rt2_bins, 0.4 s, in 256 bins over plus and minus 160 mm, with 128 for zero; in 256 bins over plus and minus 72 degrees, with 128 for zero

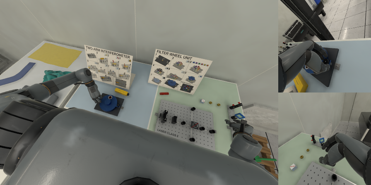R 377 -491 163, 63 11 -77, 16 -99 0, 29, tips 17 24 124, 26 69 125, 6 70 124, -13 41 67. L 306 429 57, 0 0 -100, 69 72 0, 26, tips 16 -26 123, 25 -68 124, 6 -68 125, -13 -40 66. Base. Head 17 62. Camera 110 19 748, 45 14 -88, 29 -96 0

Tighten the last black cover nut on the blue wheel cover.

0 128 128 128 128 128 128 178 128 128 128 128 128 128 128 128 128 128 128 128 128 128 127 128 127 129 186 128 128 128 128 128 128 128 128 128 128 128 128 128 128 128 128 128
